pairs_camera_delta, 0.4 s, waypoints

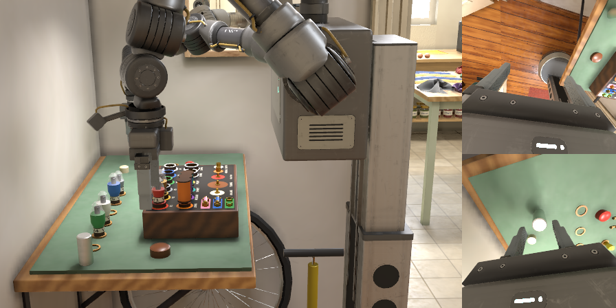R -316 -54 2081, 2 96 28, 100 -2 0, 53. L -145 65 1086, 2 96 29, -1 -29 96, 110. Base. Camera 644, -2 -96 -29

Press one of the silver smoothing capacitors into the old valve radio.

R: position x=+0 y=+8 z=+0 rotation rx=+0.2 ry=+0.0 rz=+0.1 | L: position x=+0 y=+0 z=+0 | base forward=+0 left=+0 turn_left=+0.0
